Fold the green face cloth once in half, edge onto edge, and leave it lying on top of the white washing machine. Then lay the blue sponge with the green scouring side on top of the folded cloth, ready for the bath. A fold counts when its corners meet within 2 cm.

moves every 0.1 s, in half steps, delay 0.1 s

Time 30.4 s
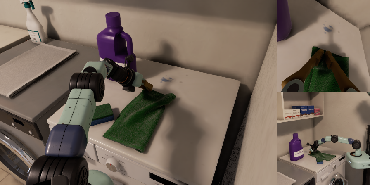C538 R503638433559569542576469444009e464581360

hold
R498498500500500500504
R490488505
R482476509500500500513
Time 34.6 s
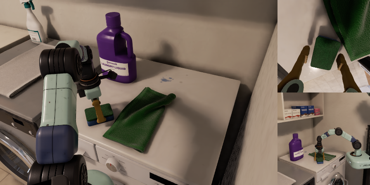C538 R457639400506600502533500405080e456560351

hold
hold
R500498500500500500468
hold
R500500500
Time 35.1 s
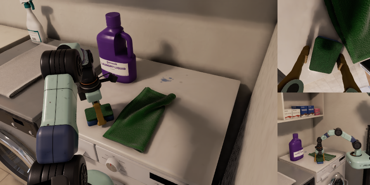C538 R457641400506600503533500405080e456561352

hold
hold
hold
R500498500
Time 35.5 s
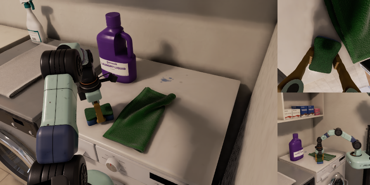C538 R457641400506600503533500405050e456561352

R500490500
R502476500
R504458500
R508448500
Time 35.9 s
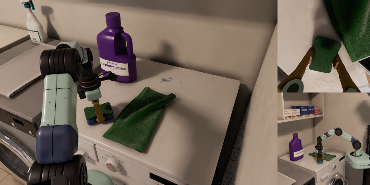C538 R457639400506600503533500405049e456560351

R506464500
hold
R500498500
R500500500
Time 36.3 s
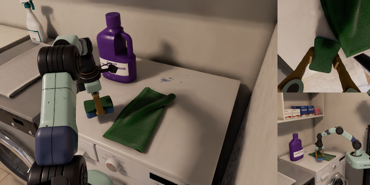C538 R458632400506600503533500405049e457558349

hold
R516494497500498500500
R546484492500494500500
R573480488500490500500
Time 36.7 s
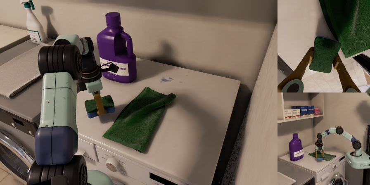C538 R460631399506600503534500406049e457557349

R591482483500486498500
R595492483500486498500
R591502483498488498500
R579512486498490498500
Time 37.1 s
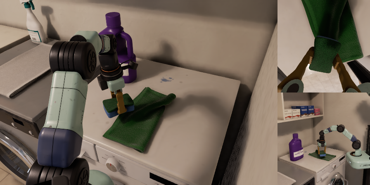C538 R478628396506600503542501409049e465554346

R566520489500490498500
R552528493500492498500
R538532494
R524534497500498498500
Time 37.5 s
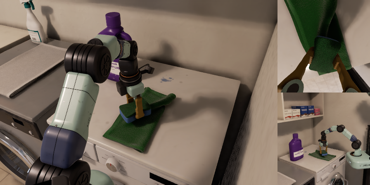C538 R491633393506600503548500412049e472556346

R512532497
R504524498
R502510500500500500500
hold
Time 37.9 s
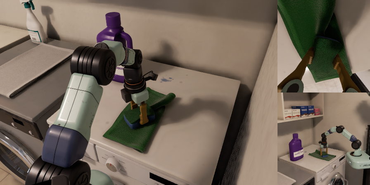C538 R493638393506600503548500412049e474558347

hold
R500500500500500500531
hold
hold
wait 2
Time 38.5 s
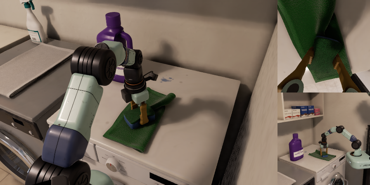C538 R493638393506600503548500412050e474558347

hold
hold
hold
R500498500
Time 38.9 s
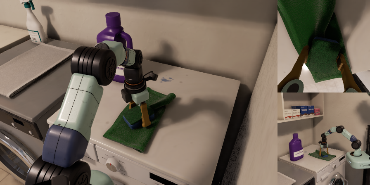C538 R493638393506600503548500412080e474558347

R500482500
R500464500
R498448496
R496442492
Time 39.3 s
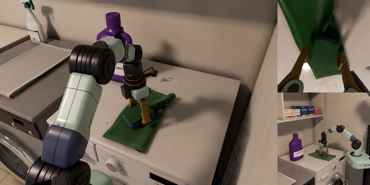C538 R493632393506600503548500412080e473556346

R493434484
R491428478
R488428469
R486436463
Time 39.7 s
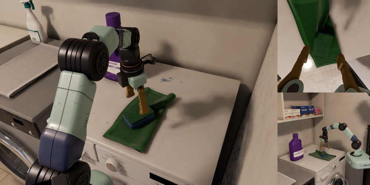C538 R492619389506600504548500412080e471551341

R491462472
hold
R500500498
hold
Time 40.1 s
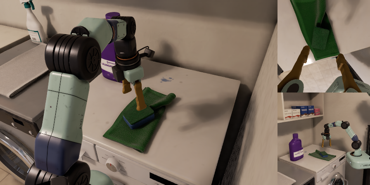C538 R490612385506600504548500412080e469547335

hold
R500500500
hold
hold
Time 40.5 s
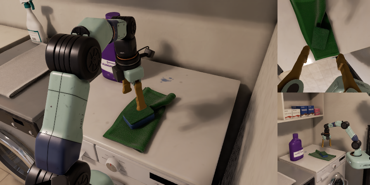C538 R490612385506600503548500412080e469547336

hold
hold
hold
hold
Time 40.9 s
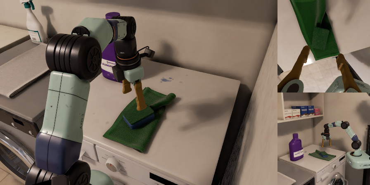C538 R490612385506600503548500412080e469547336

hold
hold
hold
hold
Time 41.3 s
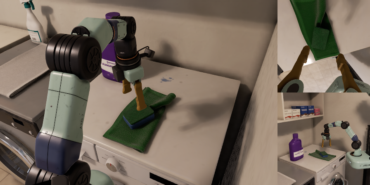C538 R490612385506600503548500412080e469547336

done
